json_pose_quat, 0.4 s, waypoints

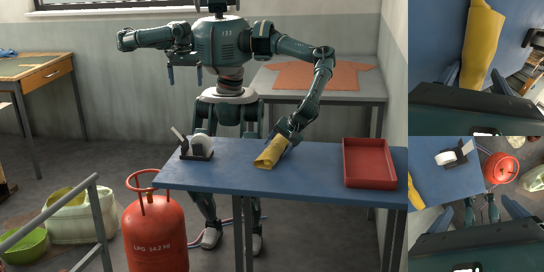R 415 -31 268, 0 0 -100, 0 -100 0, 110. L 478 343 37, -7 -57 -82, -10 -81 57, 73. Base. Camera 1978 623 769, -86 -33 -40, -33 94 -7
{"right": {"position": [0.415, -0.031, 0.268], "rotation": [0.000, 1.000, 0.000, 0.000], "gripper": 0.110}, "left": {"position": [0.478, 0.343, 0.037], "rotation": [0.300, 0.952, -0.057, -0.017], "gripper": 0.073}, "base": [0.000, 0.000, 0.000]}

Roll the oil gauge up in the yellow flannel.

{"right": {"position": [0.415, -0.031, 0.267]}, "left": {"position": [0.477, 0.338, 0.027], "rotation": [0.301, 0.952, -0.057, -0.018], "gripper": 0.034}, "base": [0.000, 0.000, -0.001]}
